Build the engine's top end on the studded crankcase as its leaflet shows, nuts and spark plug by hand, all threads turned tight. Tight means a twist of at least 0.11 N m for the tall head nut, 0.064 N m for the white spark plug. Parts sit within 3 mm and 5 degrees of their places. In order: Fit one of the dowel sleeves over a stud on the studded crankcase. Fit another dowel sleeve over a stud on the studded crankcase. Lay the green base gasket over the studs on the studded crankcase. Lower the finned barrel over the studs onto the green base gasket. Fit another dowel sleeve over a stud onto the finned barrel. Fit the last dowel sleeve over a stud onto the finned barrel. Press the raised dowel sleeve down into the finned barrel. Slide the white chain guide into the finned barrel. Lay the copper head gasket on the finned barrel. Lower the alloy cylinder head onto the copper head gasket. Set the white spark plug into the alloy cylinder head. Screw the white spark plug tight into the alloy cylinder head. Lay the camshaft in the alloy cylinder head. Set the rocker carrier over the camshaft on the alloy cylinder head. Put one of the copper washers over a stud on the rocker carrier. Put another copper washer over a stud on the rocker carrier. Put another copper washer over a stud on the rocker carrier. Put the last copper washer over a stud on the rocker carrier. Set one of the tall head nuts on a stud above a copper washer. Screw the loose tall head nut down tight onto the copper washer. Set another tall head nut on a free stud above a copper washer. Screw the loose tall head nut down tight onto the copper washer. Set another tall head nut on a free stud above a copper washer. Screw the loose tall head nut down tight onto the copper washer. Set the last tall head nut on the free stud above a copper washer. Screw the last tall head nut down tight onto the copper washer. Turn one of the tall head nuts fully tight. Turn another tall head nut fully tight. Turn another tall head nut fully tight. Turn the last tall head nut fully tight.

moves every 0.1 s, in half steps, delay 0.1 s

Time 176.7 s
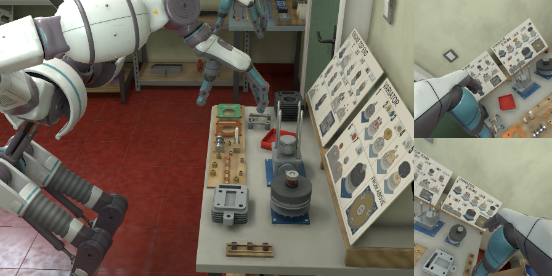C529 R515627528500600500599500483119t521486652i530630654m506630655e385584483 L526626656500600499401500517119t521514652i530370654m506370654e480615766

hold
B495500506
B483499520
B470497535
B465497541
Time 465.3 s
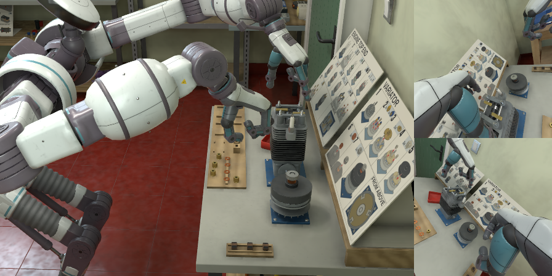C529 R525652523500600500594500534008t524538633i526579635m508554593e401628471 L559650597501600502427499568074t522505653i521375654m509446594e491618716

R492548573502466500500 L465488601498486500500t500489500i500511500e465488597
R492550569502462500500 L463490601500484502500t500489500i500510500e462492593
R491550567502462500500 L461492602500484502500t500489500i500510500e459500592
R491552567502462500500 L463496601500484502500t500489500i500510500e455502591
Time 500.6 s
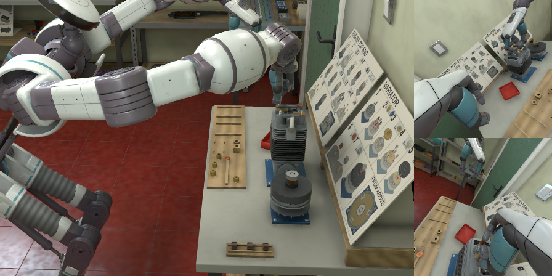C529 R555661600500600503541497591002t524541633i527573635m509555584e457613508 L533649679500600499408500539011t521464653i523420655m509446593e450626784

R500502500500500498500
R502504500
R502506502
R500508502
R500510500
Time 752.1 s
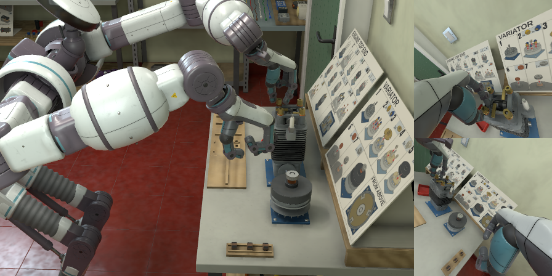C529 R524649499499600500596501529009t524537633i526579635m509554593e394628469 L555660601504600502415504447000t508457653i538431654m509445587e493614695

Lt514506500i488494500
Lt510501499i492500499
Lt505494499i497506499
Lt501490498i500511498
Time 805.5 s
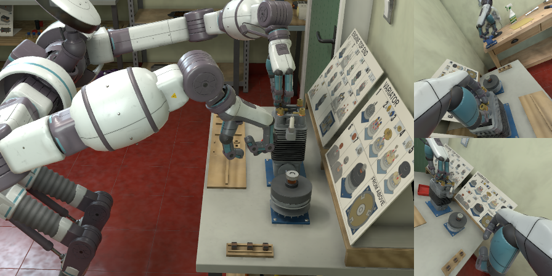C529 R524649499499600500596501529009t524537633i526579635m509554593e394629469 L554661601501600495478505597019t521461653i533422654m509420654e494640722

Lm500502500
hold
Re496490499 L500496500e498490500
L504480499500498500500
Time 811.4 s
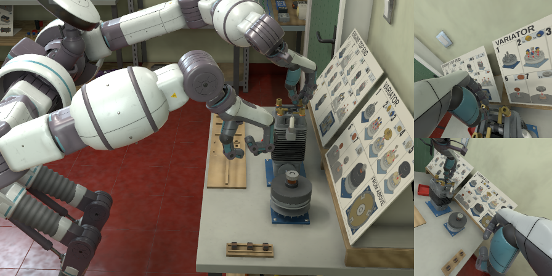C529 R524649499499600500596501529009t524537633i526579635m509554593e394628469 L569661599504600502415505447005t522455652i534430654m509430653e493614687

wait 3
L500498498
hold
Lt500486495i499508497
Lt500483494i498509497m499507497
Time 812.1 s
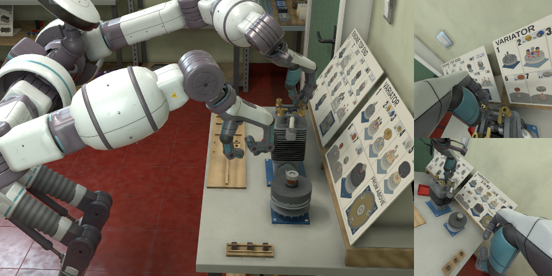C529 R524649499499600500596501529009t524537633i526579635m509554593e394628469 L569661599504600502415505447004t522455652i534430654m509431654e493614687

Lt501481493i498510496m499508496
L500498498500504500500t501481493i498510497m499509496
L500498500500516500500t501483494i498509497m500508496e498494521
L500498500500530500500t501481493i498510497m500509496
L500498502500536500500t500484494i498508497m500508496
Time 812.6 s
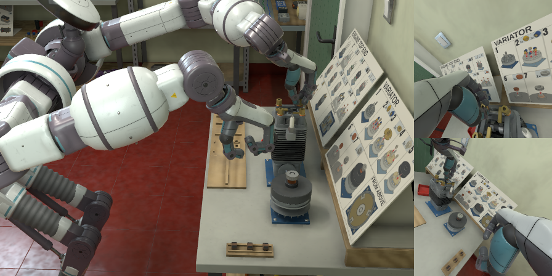C529 R524649498499600500596501529009t524537633i526579635m509554593e394628469 L569661599504600502413505452002t522454652i534431654m508431654e493613689

L500498502498538500500t500483494i498509497
L500498502498538500500t499488496i498506498m500506498e499504547
L500498502500538500500t499487495m500506497
L500498502500538500500t499485495i498508497m500507497
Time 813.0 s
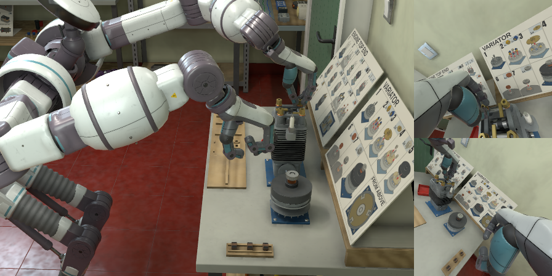C529 R524649499499600500596501529009t524537633i526579635m509554593e394628469 L569660599505600501402505481003t522454652i534431654m509431654e493615701

L500498502498538500500t499482493i498509496m500508496
L500498502498538500500t499488496i498506497m500506497
L500498502498538500500t499485495i498507498e499514537
L500498500498536500500t499483494i498508497m499508496
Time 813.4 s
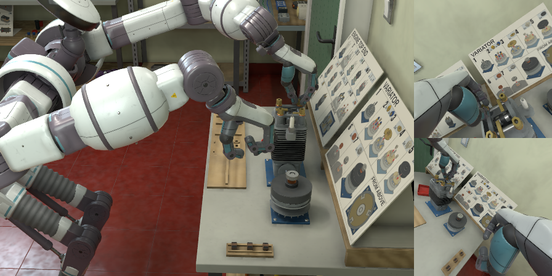C529 R524649499499600500596501529009t524537633i526579635m509554593e394628469 L569660600505600500401505510003t523454652i534431654m509431654e493618709

L500498502498536502500t499481493i498510497
L502500502500538502500i498510496
L502498502500538500500t498488495i498507497m500506497e499516525
L500498502498538500500t498486495i498507497
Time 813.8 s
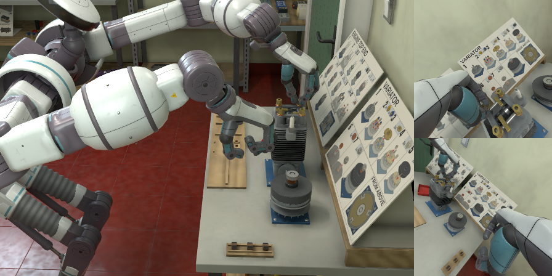C529 R524649499499600500596501529009t524537633i526579635m509554593e394628469 L569660600504600499406504533002t523454652i534431654m508432654e493622714

L500500502498538500500t498483494i498508497m500507497
L502498502498538500500t498485495m500506497
L502498502500538502500t497487495i499507497m500505497
L500500502500538502500t498485494i498508497m500506497e503516504
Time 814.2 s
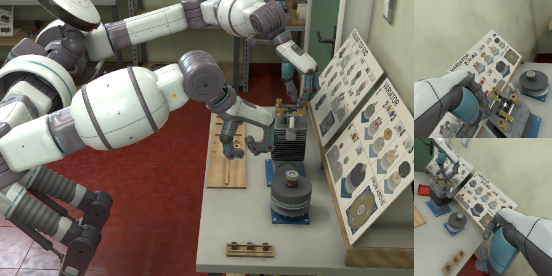C529 R524649499499600500596501529009t524537633i526579635m509554593e394628469 L569660600504600497419505558002t523454652i534431654m508432654e493626718

L500498500500538500500t498482493i498509496m500507496
L500498500500538500500t498481493i498510496m500508496
L500498502500538502500i498511496
L502498500498538502500t497484494i497510497m500507497
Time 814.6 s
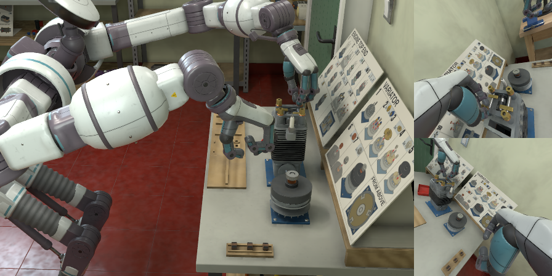C529 R524649499499600500596501529009t524537633i526579635m509554593e394627469 L569660600503600496439505579002t523453652i534431654m509432653e494631718

L500498500498538500500t496489496i497508498m500505498
L500498500500538500500t496487495m500505498
L500498500502538502500t497485494i498511496m500506497
L500498500500538502500t496488496i498510497m500505498
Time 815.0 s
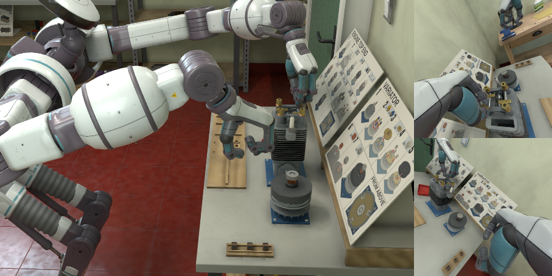C529 R524649499499600500596501529009t524537633i526579635m509554593e394627469 L570660601502600495463505593002t523453652i534430655m509432654e495637715

L500498500500538500500i498510496
L500498500500538500500t496486495i498510496m500505497e507500462
L500498500502538500500t496483494i497512496m500506497
L500498500502538500500t497481492i497512495m500506496
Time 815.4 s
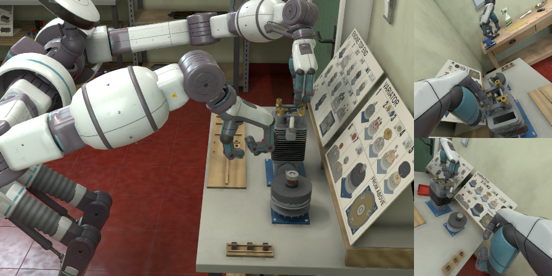C529 R524649499499600500596501529009t524537633i526579635m509554593e394628469 L570661601500600494494506600002t523453652i534430655m509433654e497639705

L500498498502534500500i497513495
L500498498500522502500t496481493
L498498500m499506497
L498498500502502500500
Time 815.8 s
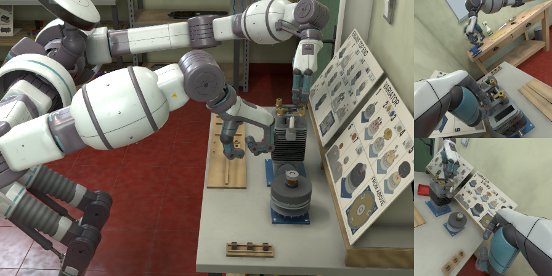C529 R524649499499600500596501529009t524537633i526579635m509554593e394627469 L570661601499600495513505599002t523454652i534430655m509434653e498639698

L500500500500500500500
hold
hold
hold
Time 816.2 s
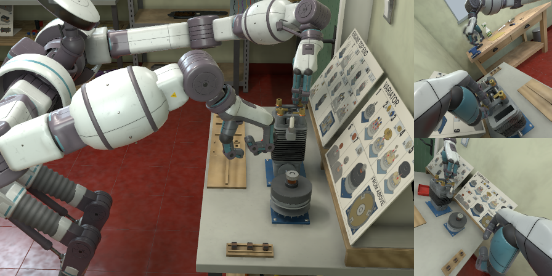C529 R524649499499600500596501529009t524537633i526579635m509554593e394627469 L570661601498600494514506599001t523453652i534430655m508434653e498639698

hold
Lt496487495i498509496m500504498
Lt499496499i499503499m500501500
Lt500501500i500499500m500499500
hold
Lt499501500m500499500
Li500499500m500498500
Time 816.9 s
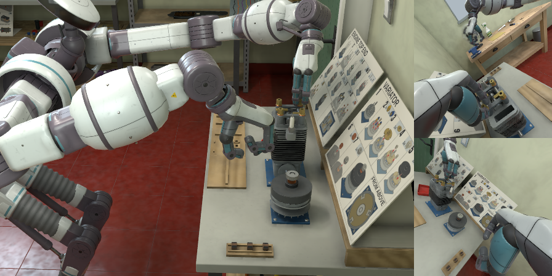C529 R524649499499600500596501529009t524537633i526579635m509554593e394627469 L570661600499600495514506599005t524455653i534428655m508433653e498639698

Lt499503500i500497500m500495500
Lt499506500i499494500m500490501
Lt498507500i499494499m501489501
Lt499504500i500497499m501492501
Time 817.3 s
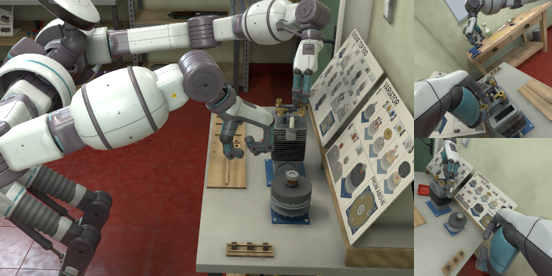C529 R524649499499600500596501529009t524537633i526579635m509554593e394627469 L570661600499600495514506599018t522461653i534423655m508424654e498639698

Lt499500501i500500499m501498501
Lt500499500i500501500m500501500
Lm500502500
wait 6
L498500502500464500500e495490556
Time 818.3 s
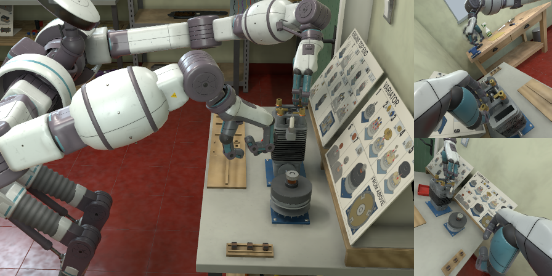C529 R524649499499600500596501529009t524537633i526579635m509554593e394627469 L570661600499600495514506599019t522461653i534423654m509423654e498639698

L496500503500430500500
L493498506500418498500
L492498502498422498500e481462575
L496498499498424498500
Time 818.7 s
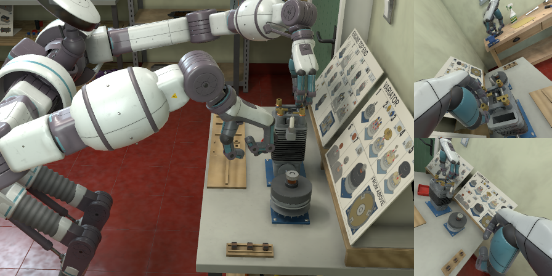C529 R524648499499600500596500529009t524537633i526579635m509554593e394628469 L570661601500600496474504596019t522461653i534422654m509423654e496636712

L497498496498424498500
L497502496500424498500i500501500
L497500496500424498500e496474493
L497498496500420498500
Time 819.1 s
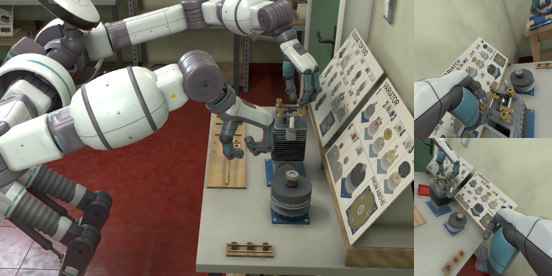C529 R524649499499600500596501529009t524537633i526579635m509554593e394627469 L569661601502600496426504567019t522461653i534423654m509423654e493626719

L499500494500416498500
L498498492502410498500
L498500492504404499500e501454406
L501500494504400499500e500456388
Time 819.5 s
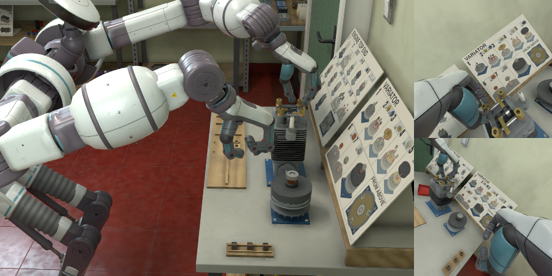C529 R524648499499600500596501529009t524537633i526579635m509554593e394627469 L569661600504600497401504512018t522461653i534423654m509423654e493620710

L501498494504400499500
L501498496504430499500
L499500496
L500500502504494499500
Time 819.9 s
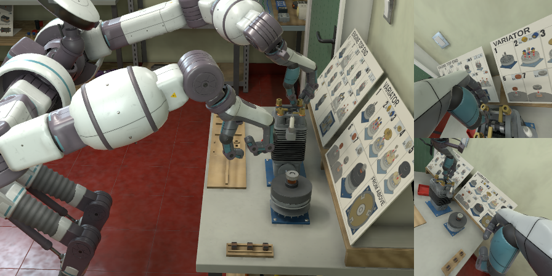C529 R524649498499600500596501529009t524537633i526579635m509554593e394627469 L569660599503600500414503449018t522461653i534423654m509423654e493614689

hold
Lm500501500
Lt499497500i500504500m500504500
Lm500505500
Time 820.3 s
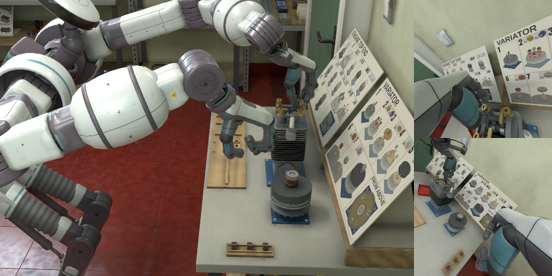C529 R524648499499600500596501529009t524537633i526579635m509554593e394627469 L569660600504600502415504447018t522461653i534423654m509423654e493614688

Lt500496500i500505500m500505500
Lt500496500i500505500m500505500
Li500505500m500505500
Lt500501500i500499500m500505500
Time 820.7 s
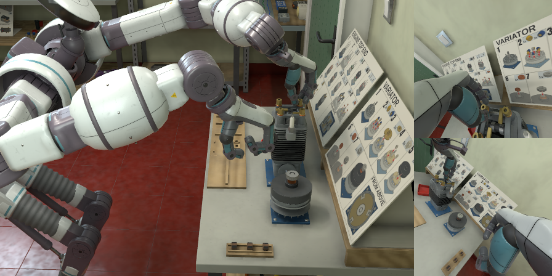C529 R524649499499600500596501529009t524537633i526579635m509554593e394627469 L569660599504600502415504447008t521457653i534428655m509430655e493614688

Lm500505500
Lt501493498i499505498m500502498
Lt501485496i498510497m500505496
hold
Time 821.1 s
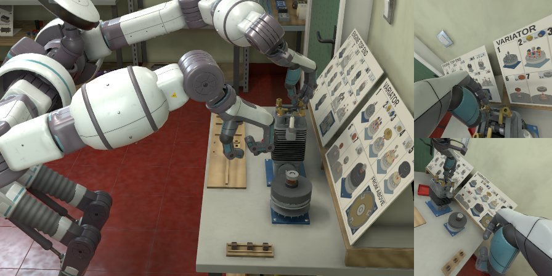C529 R524649499499600500596501529009t524537633i526579635m509554593e394627469 L569660600504600502415504447006t522456653i534429654m509433654e493614688

Lt501485495i498509497m499506497
hold
hold
L500500500500516500500
L500500502500532500500
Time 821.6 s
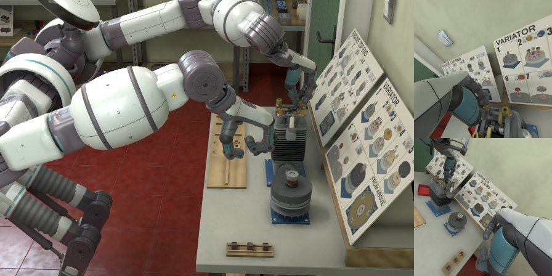C529 R524649498499600500596501529009t524537633i526579635m509554593e394627469 L569661599504600502413504451002t521454652i534430655m508434653e493614689

L501500504500540500500t502485495i498510497e498496549
L501500504500540500500t501485495m500504498
L500500502500540500500t500483494i498512496m500504498
L502500502498540500500t499480493i497514495m500505498
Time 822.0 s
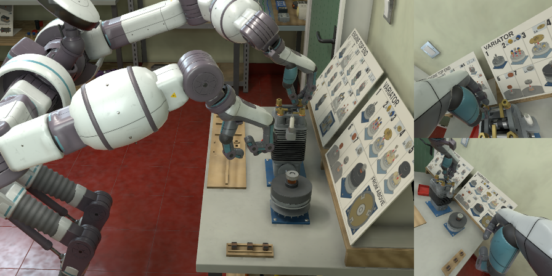C529 R524649499499600500596500529009t524537633i526579635m509554593e394628469 L569660599505600502403505474002t524454652i534429655m508436652e493614696

L503500504498540500500t499480492
L503500504498538500500t499479492i497515494m500501500
L503502504500528500500m501496502
L505502503498518500500t500480493i497513495m501500500e498502521
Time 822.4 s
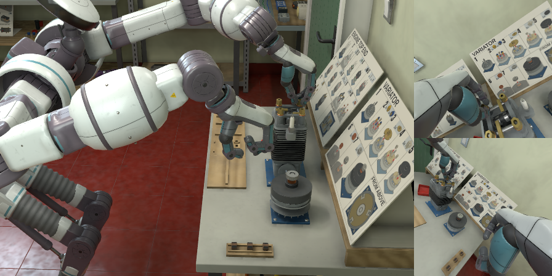C529 R524648498500600500596500528009t524537633i526579635m509554593e394628469 L568660599505600500400505502000t524453652i535431655m508441650e493618706

L507500503498514502500t500480493i496511496m500501500
L507500503498514502500
L507502503500512500500
L505502505500510500500
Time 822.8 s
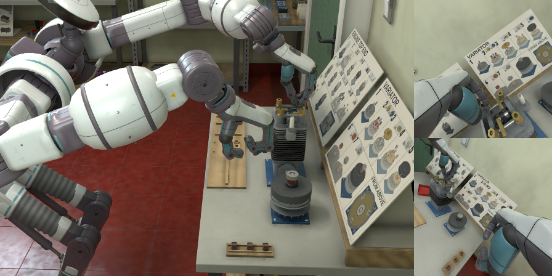C529 R524649498499600500596501529009t524537633i526579635m509554593e394627469 L568660599505600500401505514000t525452652i534431655m507443649e493618710

L507500505498506500500
hold
L507502505500500500500
hold
